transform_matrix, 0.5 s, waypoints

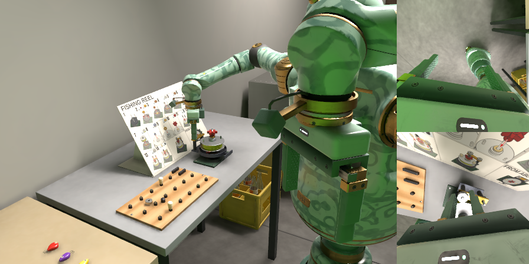R 285 -597 103, 1 0 -100, -29 -96 0, 30. L 390 372 401, 0 0 -100, 0 -100 0, 110. Base. Camera 639 707 670, -25 -89 -38, -96 29 -4
right matrix: 0.956 -0.294 0.007 0.285 -0.294 -0.956 -0.001 -0.597 0.007 -0.001 -1.000 0.103; gripper: 0.030
left matrix: 1.000 0.001 0.000 0.390 0.001 -1.000 0.000 0.372 0.000 0.000 -1.000 0.401; gripper: 0.110
base: 0.000 0.000 0.000

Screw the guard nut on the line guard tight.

right matrix: 0.747 0.664 0.003 0.286 0.664 -0.747 0.002 -0.598 0.004 0.001 -1.000 0.104
